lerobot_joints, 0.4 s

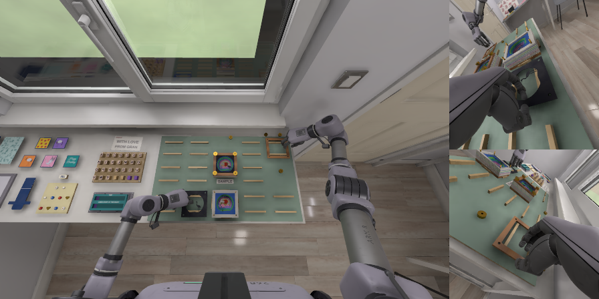R joints 40 26 28 -126 90 61, 535 -354 54, -1 0 -100, 0 100 0, 25, tips 15 27 124, 22 67 125, 5 66 126, -11 40 66, -27 38 59. L joints -27 28 107 -118 66 103, 240 200 16, 0 0 -100, -29 96 0, 3, tips 15 -32 108, 22 -55 109, 5 -44 66, -12 -42 58, -27 -39 53. Torso joints 667. Base. Head 0 69. Camera 216 0 814, 36 0 -93, 0 -100 0
{"right_j1.pos": 40.4, "right_j2.pos": 26.3, "right_j3.pos": 28.2, "right_j4.pos": -126.0, "right_j5.pos": 90.4, "right_j6.pos": 60.7, "right_grip.pos": 26, "right_thumb_x.pos": 14.8, "right_thumb_y.pos": 27.0, "right_thumb_z.pos": 124.2, "right_index_x.pos": 22.2, "right_index_y.pos": 66.8, "right_index_z.pos": 125.4, "right_middle_x.pos": 5.0, "right_middle_y.pos": 66.4, "right_middle_z.pos": 125.6, "right_ring_x.pos": -11.3, "right_ring_y.pos": 39.9, "right_ring_z.pos": 65.5, "right_little_x.pos": -27.1, "right_little_y.pos": 37.7, "right_little_z.pos": 59.3, "left_j1.pos": -27.1, "left_j2.pos": 27.9, "left_j3.pos": 107.3, "left_j4.pos": -118.3, "left_j5.pos": 65.9, "left_j6.pos": 103.2, "left_grip.pos": 3, "left_thumb_x.pos": 15.3, "left_thumb_y.pos": -31.7, "left_thumb_z.pos": 108.2, "left_index_x.pos": 21.6, "left_index_y.pos": -55.3, "left_index_z.pos": 109.1, "left_middle_x.pos": 5.0, "left_middle_y.pos": -43.7, "left_middle_z.pos": 65.7, "left_ring_x.pos": -11.6, "left_ring_y.pos": -41.9, "left_ring_z.pos": 58.0, "left_little_x.pos": -27.4, "left_little_y.pos": -38.7, "left_little_z.pos": 53.3, "t1.pos": 666.6, "forward.pos": 0.0, "left.pos": 0.0, "turn_left.pos": 0.0, "pan.pos": 0.1, "tilt.pos": 68.7}

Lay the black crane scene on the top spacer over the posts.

{"right_j1.pos": 40.4, "right_j2.pos": 26.3, "right_j3.pos": 28.3, "right_j4.pos": -126.0, "right_j5.pos": 90.3, "right_j6.pos": 60.8, "right_grip.pos": 25, "right_thumb_x.pos": 14.9, "right_thumb_y.pos": 26.6, "right_thumb_z.pos": 124.2, "right_index_x.pos": 22.6, "right_index_y.pos": 66.2, "right_index_z.pos": 125.6, "right_middle_x.pos": 5.0, "right_middle_y.pos": 66.5, "right_middle_z.pos": 125.6, "right_ring_x.pos": -11.4, "right_ring_y.pos": 39.9, "right_ring_z.pos": 65.6, "right_little_x.pos": -27.2, "right_little_y.pos": 38.0, "right_little_z.pos": 59.2, "left_j1.pos": -27.5, "left_j2.pos": 31.0, "left_j3.pos": 112.1, "left_j4.pos": -117.4, "left_j5.pos": 66.9, "left_j6.pos": 108.1, "left_grip.pos": 0, "left_thumb_x.pos": 16.4, "left_thumb_y.pos": -36.4, "left_thumb_z.pos": 106.3, "left_index_x.pos": 21.6, "left_index_y.pos": -50.8, "left_index_z.pos": 106.9, "left_middle_x.pos": 5.0, "left_middle_y.pos": -43.7, "left_middle_z.pos": 65.6, "left_ring_x.pos": -11.4, "left_ring_y.pos": -41.1, "left_ring_z.pos": 58.4, "left_little_x.pos": -27.2, "left_little_y.pos": -38.8, "left_little_z.pos": 53.2, "t1.pos": 666.7, "forward.pos": 0.0, "left.pos": -0.1, "turn_left.pos": 0.0, "pan.pos": 0.0, "tilt.pos": 68.6}
